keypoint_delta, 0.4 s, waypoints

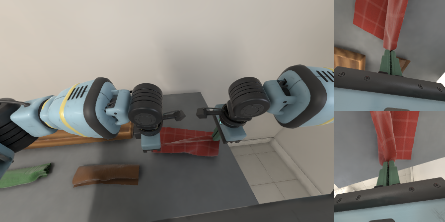R 177 384 257, -2 99 16, -11 -17 98, 3. L -47 383 231, -2 99 16, 10 16 -98, 2. Base. Head -7 45. Camera 509, 0 70 71, 100 0 0

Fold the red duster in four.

R503522484501502481500503491 L501522484503501480502503490 B500500500 E501500
